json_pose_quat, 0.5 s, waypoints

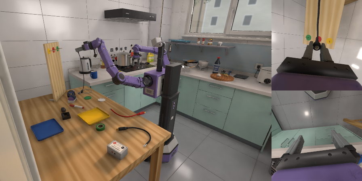R 477 -112 225, 0 0 -100, 0 100 0, 94. L 487 658 460, 82 50 -30, -51 86 3, 27. Base. Camera -761 1331 626, 60 -71 -37, -75 -66 3
{"right": {"position": [0.477, -0.112, 0.225], "rotation": [0.001, -0.001, -1.000, 0.000], "gripper": 0.094}, "left": {"position": [0.487, 0.658, 0.460], "rotation": [0.567, -0.203, 0.780, 0.170], "gripper": 0.027}, "base": [0.000, 0.000, 0.000]}

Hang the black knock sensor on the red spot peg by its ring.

{"right": {"position": [0.477, -0.112, 0.226], "rotation": [0.000, -0.001, -1.000, 0.000]}, "left": {"position": [0.486, 0.658, 0.460], "rotation": [0.567, -0.204, 0.780, 0.169], "gripper": 0.000}, "base": [0.099, 0.007, 0.132]}
